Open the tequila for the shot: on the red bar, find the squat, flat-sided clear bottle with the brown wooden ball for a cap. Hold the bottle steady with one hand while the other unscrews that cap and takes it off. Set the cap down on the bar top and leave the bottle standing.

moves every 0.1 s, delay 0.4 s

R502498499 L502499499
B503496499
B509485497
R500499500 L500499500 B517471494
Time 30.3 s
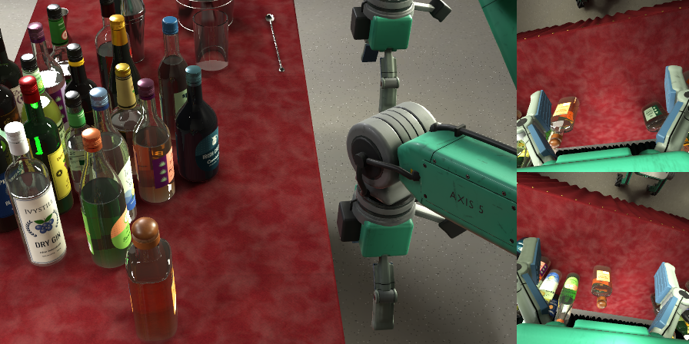C542 R547657477500600500508500400116e598628539 L537673396500600500508500400116e589605329

B524460491
B527454490
B526455490
L502498505 B522463492
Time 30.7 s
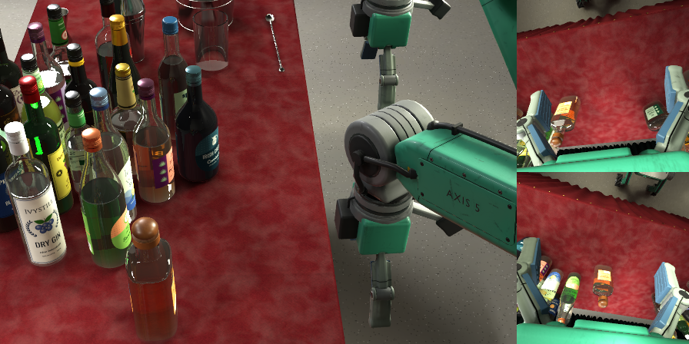C542 R546656479500600501507501400116e597629542 L536673398500600501507501400116e587605332

B516476495
hold
hold
hold
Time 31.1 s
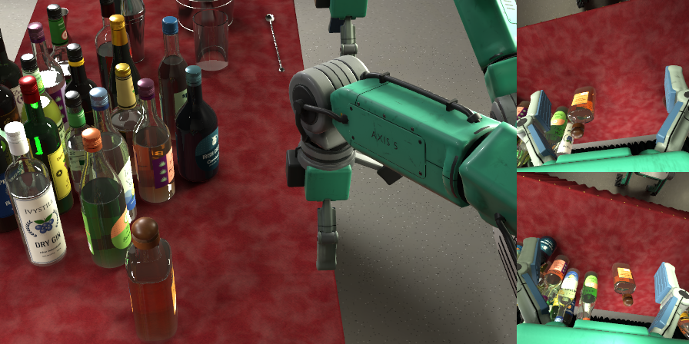C542 R535658503501600499504499400116e589630561 L522673422501600499504499400116e573606351

hold
hold
hold
hold
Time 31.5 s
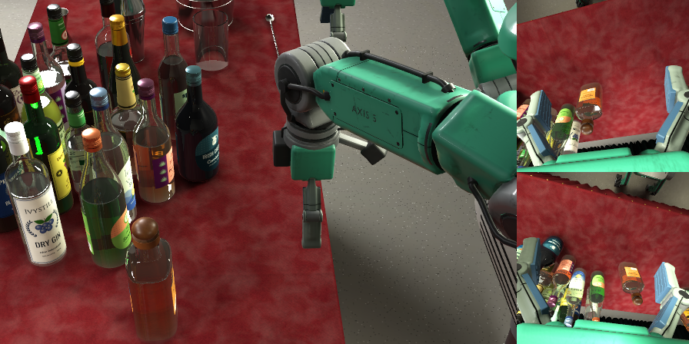C542 R533657506500600499504499400116e585627565 L520673426500600499504499400116e569605354

hold
hold
hold
R500498494500501500489 L501499495501501501500 B500500500
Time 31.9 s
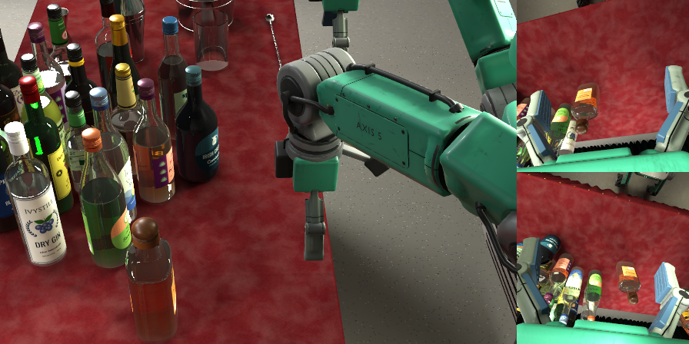C542 R533657504500600500504500400116e586628565 L520673423500600500504500400116e569605355

R496500492500508500500 L498501495503504503500
R491503491500516500483 L494504497505507506500
R484506487501520500500 L489509498507510508500
R479508482501520500481 L485512496509513510500
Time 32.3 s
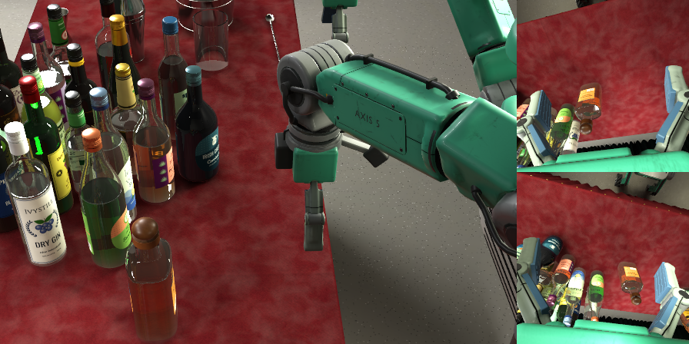C542 R533657506500600499503499400116e586628566 L520673426500600500503500400116e569605356

R474511478500520500500 L480514494510514510500
R470512476500520501494e478491479 L478516493509513510500
R469513475500520501500 L475519494509513511500
R469513475500519501494 L474520494509514511500
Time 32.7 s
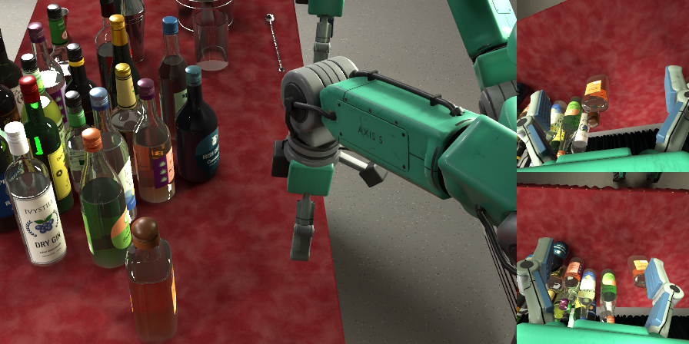C542 R526660501501600500478500402093e582624561 L515677425490599510489509401116e567606350

R469513476500520501500 L473521494510514511500
R469513475500520501494 L473521493510513511500e478524476
R469513475500520501500 L473521493509513511500e477528476
R469513475500520501500 L473521493509513510500
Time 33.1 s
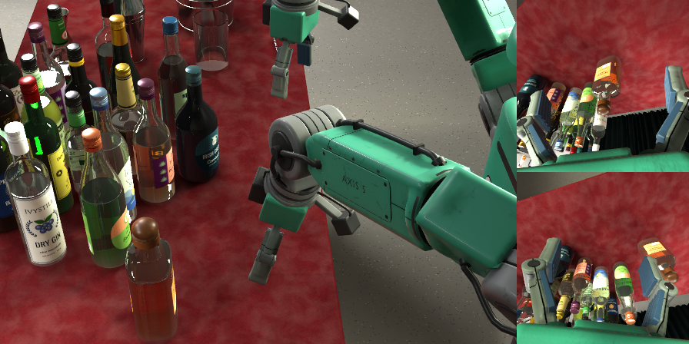C542 R513666492501600500451500413081e573619550 L504685423479594526468518407116e562611341

R469513476500520501500e473502469 L473521493510513510500
R469512475499519501500e473505469 L473520493510513511500
R469513475499519501500e473506467 L473520494509513511500
R470513475500520501500e474507465 L473520494509513511500
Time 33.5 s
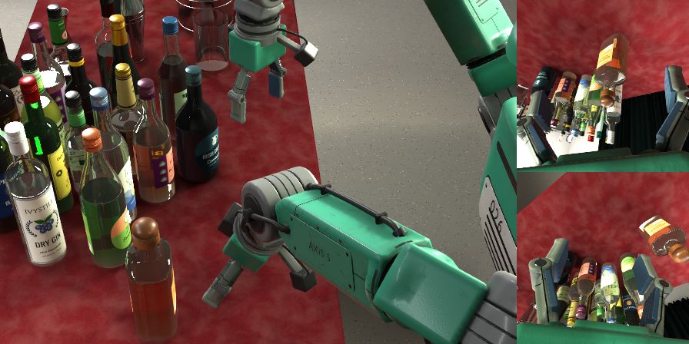C542 R499672482501600501428501431075e563616537 L492695420473586543447524418116e553622330

R470512476500520501500 L474520494510513511500
R469512475500520501500 L474521493510513511500
R469513475500520500500 L474522494510513511500
R470513475500520500500 L475522495509513510500
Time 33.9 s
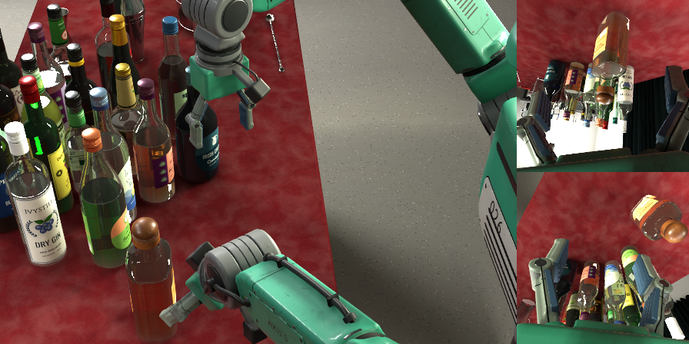C542 R486678472501600500411501454075e553618524 L480704418471575559429524434116e545638320

R470513477500520501500 L476524497509513510500
R470513478500520501500e475529462 L478525499509513511500
R474511480500520501500 L482526503510514511500
R478510483500519501500 L487524506510514511500
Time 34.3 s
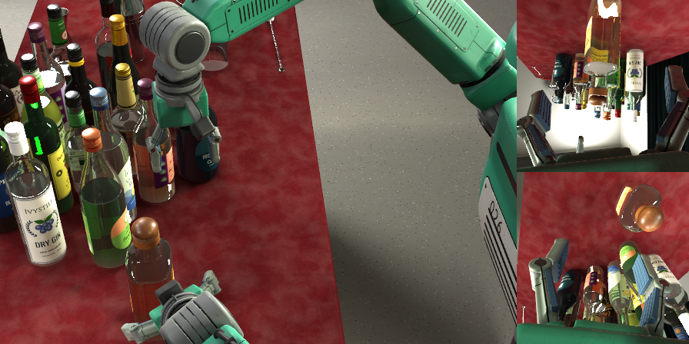C542 R474683463501600500402501478075e546621512 L470712416473564572416521450116e539657314

R484506488500519501500 L493521509510513511500
R490504492500522501500 L498516510509512511500
R496501497500532501500 L501511509508511510500
R500500500500539501500 L502507507507509508500
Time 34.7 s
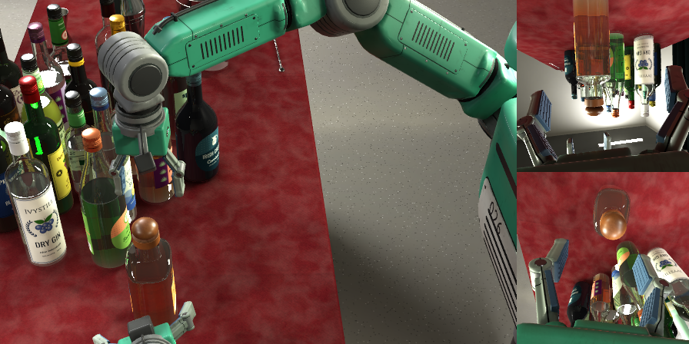C542 R461689453501600500400501507075e537631497 L461723416481550585406514470116e535684314

R502498502500528501500 L502503504504506505500
hold
hold
R502499502500500500500
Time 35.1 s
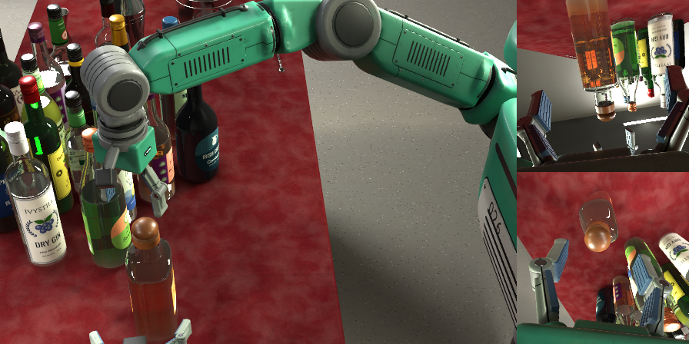C542 R456691450501600500411501545075e534637488 L459730419490536593401503488116e535702320

hold
R502499501
hold
hold
R503498502 L502497502
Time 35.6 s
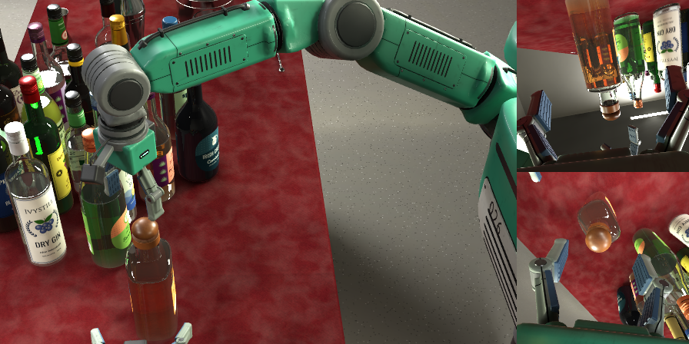C542 R456690450501600500420500560075e534636487 L459731420492534594400500492116e535705322

R504498503 L503496502
L503497502
R503498502
hold
hold
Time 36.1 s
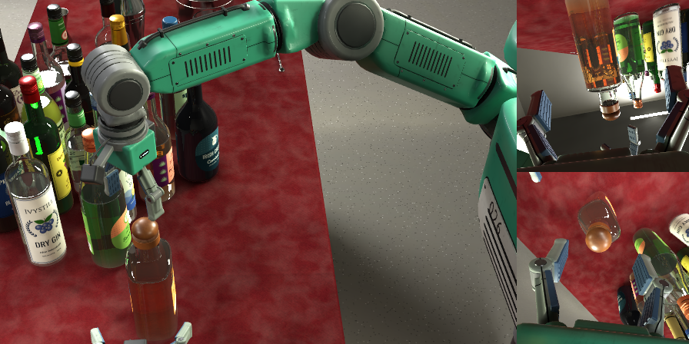C542 R457690450501600500420500560075e534636487 L459731420492534594400500492116e535705322

R505505502499505500500e497505504 L503501511
R508511504499510500500e498502507 L504504521500499500500
R507517505500513501500e498502507 L505508532
R506520504500513501500e497504503 L503510538
R504525502500512500500e497506497 L500512542
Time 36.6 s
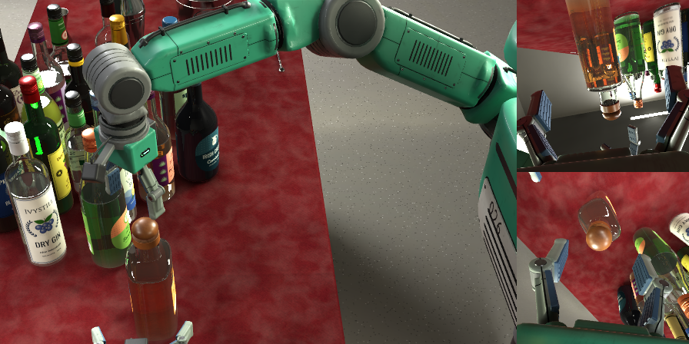C542 R457690450501600500420500560075e535635487 L460731420492534594400500492116e535705322

R503526502500512500500e497506491 L498513542
R502523501500513500500e498505486 L498512538500499501500
R502519501500513500460e501504479 L499511532500499501460
R502514500500512501460e503502473 L500507524500499500460
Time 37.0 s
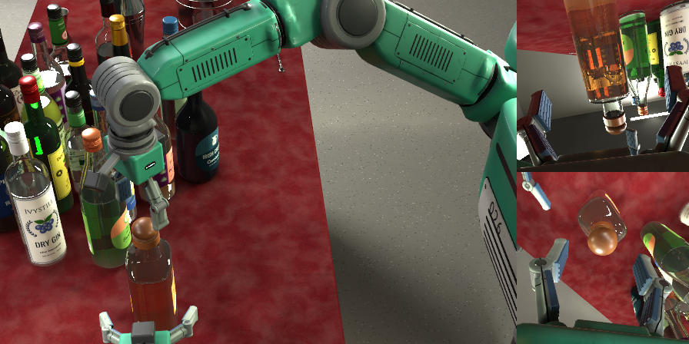C542 R459697451500600500431500572075e535634491 L461734432492534594400500491116e533707330

R502509499500511501460e504503473 L500504516500499500460
R502503499500507501500e502504482 L501501508
hold
R501498500500501500460 L502498500500500500460
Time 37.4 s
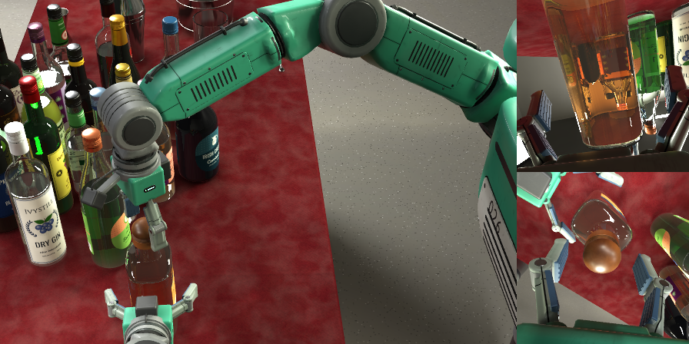C542 R459708452501600500445500584075e536634486 L459740447491534594400500491116e531709345

R501498501500500500460 L501497499500500500460
R501498501500500500490 L501497499500500500460
R501498501500500500490 L502498500500500500460
R501498501500500500490 L502498500500500500490
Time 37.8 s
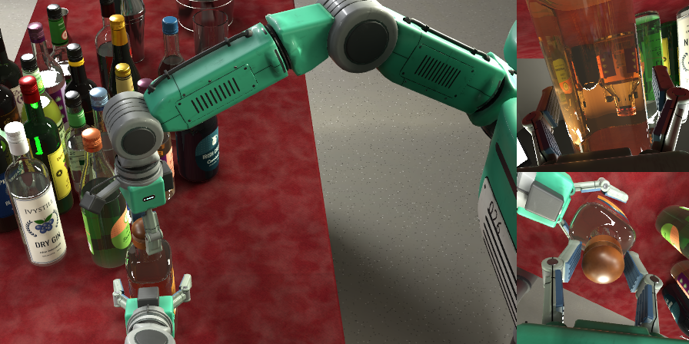C542 R459711452500600500454500589043e538633478 L459742452491534594401500490087e531710349

L502498500500500500490
L502498500500500501490
hold
hold
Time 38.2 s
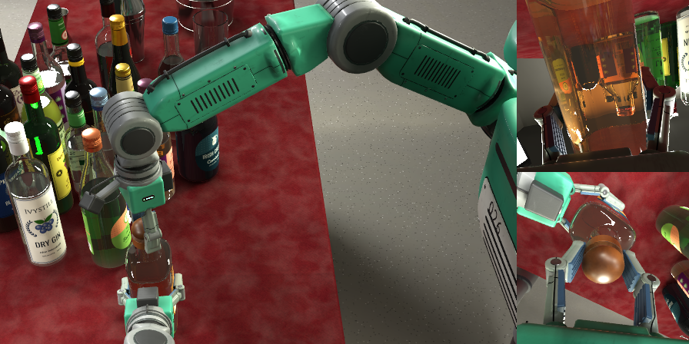C542 R459711452500600500455500589042e538633479 L459742452491534594400500490073e531710350

hold
hold
hold
R501498501500488500500
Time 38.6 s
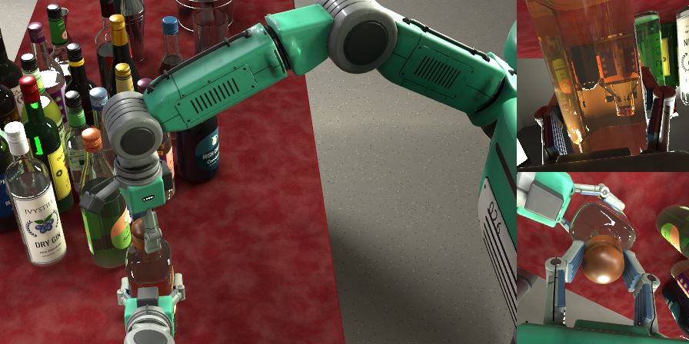C542 R459711452500600500454500589042e538633479 L459742452491534594401500490073e531710350

R501498501500473500500
R502498501500457500500
R502498500499447500500
R502498500499442500500
R502498500499442500500e490511515
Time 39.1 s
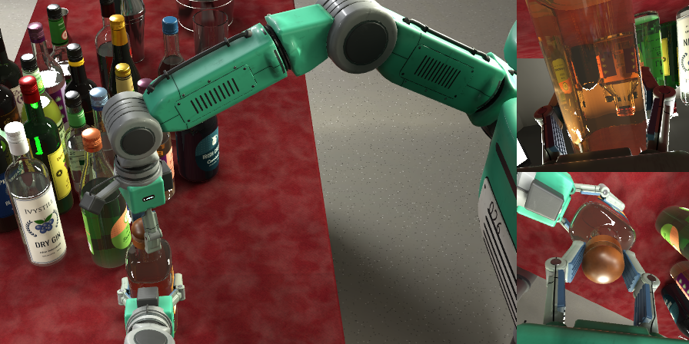C542 R459711452500600500450500587042e538633479 L459742452490534594401500489073e531710349

R502498500500442500500
R502498500500443500500
R503498500500443499500
R503498500500443499500e491514511
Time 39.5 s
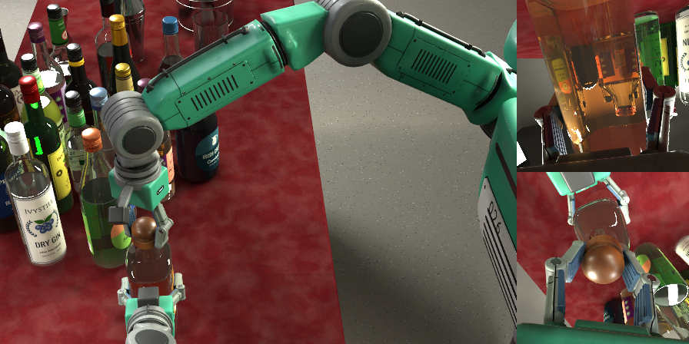C542 R459710452500600500406500535042e536634483 L459742452490534594401500489073e531710349

R503498500500443499500
R503498500500443499500
R503498500500442499500
R503498500500442499500e492516508
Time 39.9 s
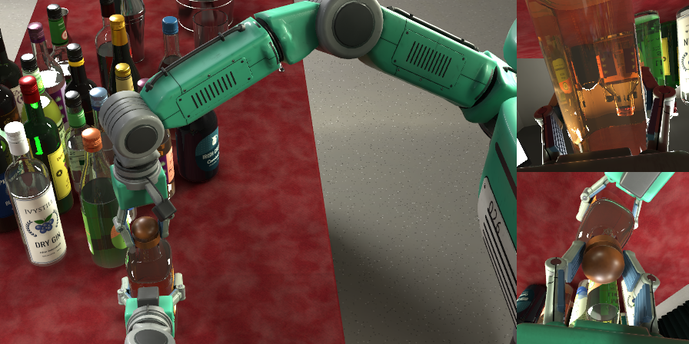C542 R459710452500600500411500454042e534636489 L459742452490534594401500490073e531710349

R503498501500443500500
R503498501500443500500
R503498501501443500500
R502498501501443500500
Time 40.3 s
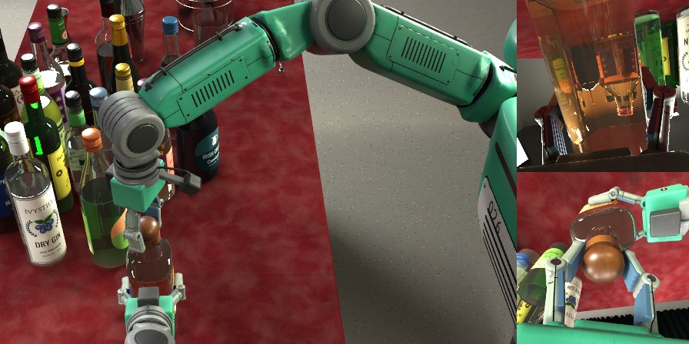C542 R459710452500600500474500403042e532638493 L459742452490534594401500490073e531710349

R502498501500442499500e494515505
R502498502500442500500
R503498502500443500500
R503498501501443500500e494514503 L502498499500500500500
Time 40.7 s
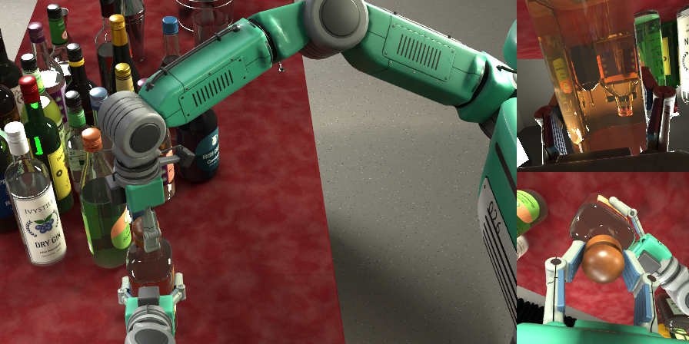C542 R459710451500600500562500421042e530642498 L459742452491534594400499490073e531710349

R502498501501443500500
R502498502500443500500
R502498502500443500500
R502498501500443500500
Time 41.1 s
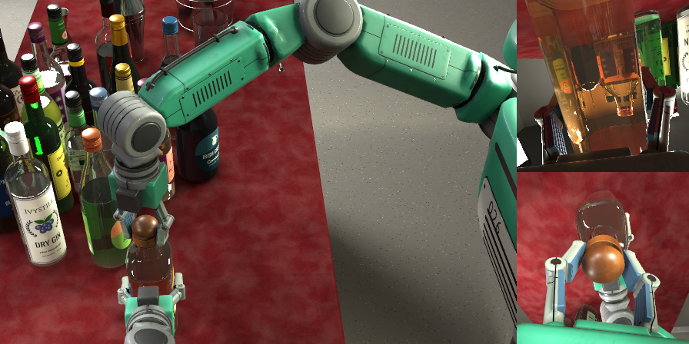C542 R459710451500600500598500482042e529644500 L459742452491534594400500490073e531710349

R502498501500442500500e495513501
R502498501500442500500
R501498501500443500500
R501498501500443500500e496512499
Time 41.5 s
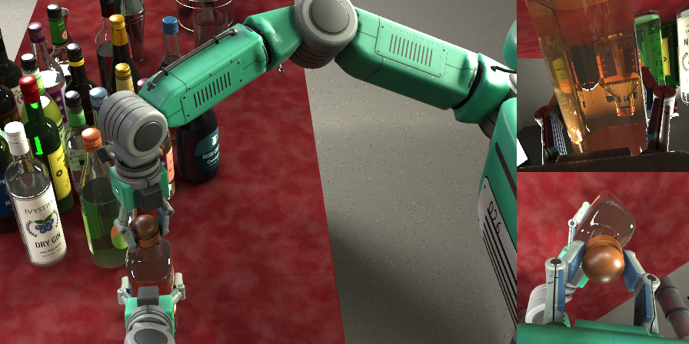C542 R459710451499600500580501560042e528648503 L459742452491534594401500490073e531710350

R501498501500443500500
R501497501500446500500
R502495500500466500500e497510497
R502494500500487500500
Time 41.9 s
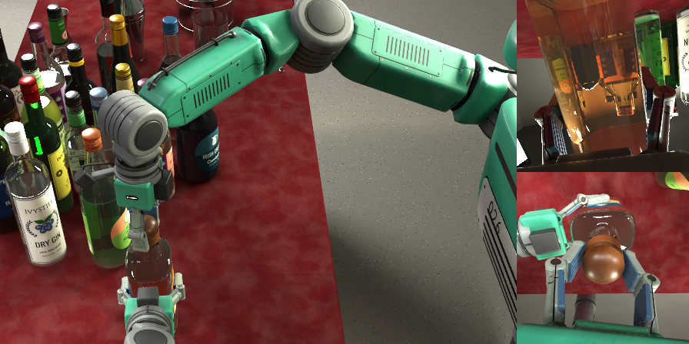C542 R459710452500600500509500600042e527651505 L459742452491534594401500490073e531710350

R502496500
hold
hold
hold
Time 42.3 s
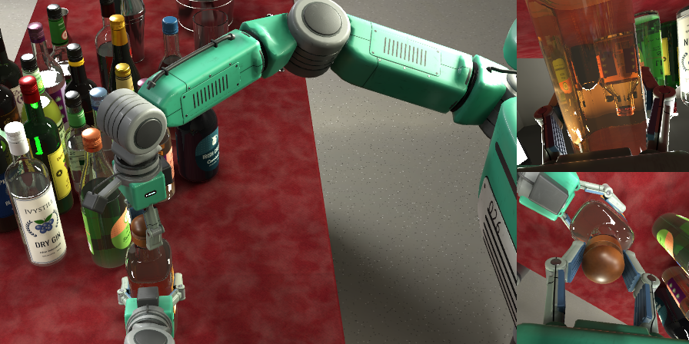C542 R459709452500600500443500582042e526653506 L459742452491534594401500490073e531710349

hold
R502498499
R502498498
hold
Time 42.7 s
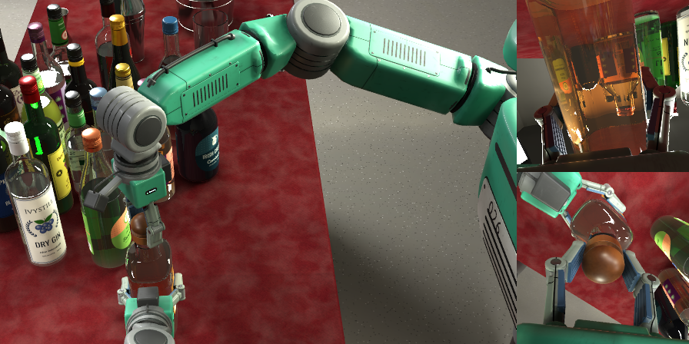C542 R459708452500600499441500581042e526654506 L459742452491534594401500490073e531710349

hold
hold
R502489499500504500500
R502480501500508500500 L502498499500500500540
R506477510500510500500 L502498499500500500540
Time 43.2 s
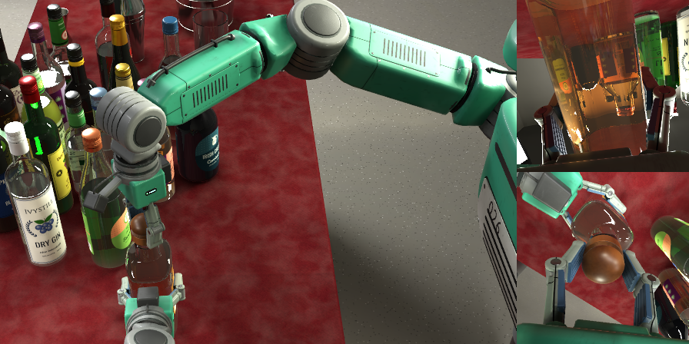C542 R459708452500600500441500581042e526654506 L459742452491534594401500490073e531710349

R510482521500511500500 L502498499500500500540
R515491533500511500500e507495533 L502498499500500500540
R519499541500510500500e509498542 L502498500500500500528
R521506548500510500500e512501548
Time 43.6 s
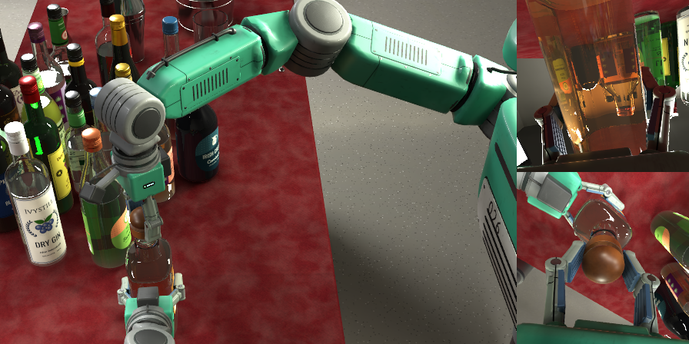C542 R460702453500600500449500586042e527650506 L459742452491534594400500490074e531710349

R521511549500511500500e514503546
R519524543500511499500e512510540
R516536534500510499500e508516531 L502497497
R511547521501510499500e502520519 L502494488
